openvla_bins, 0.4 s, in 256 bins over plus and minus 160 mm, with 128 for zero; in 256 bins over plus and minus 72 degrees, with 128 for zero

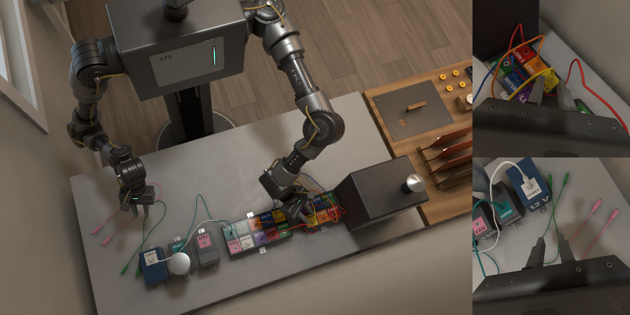R -333 196 1374, -2 73 68, -100 1 -3, 26. L 261 213 1418, 58 61 55, -55 78 -29, 26. Base. Camera 1489, 2 -33 -94

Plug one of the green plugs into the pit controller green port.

170 114 165 139 123 116 60 112 103 89 128 128 128 60 128 128 128
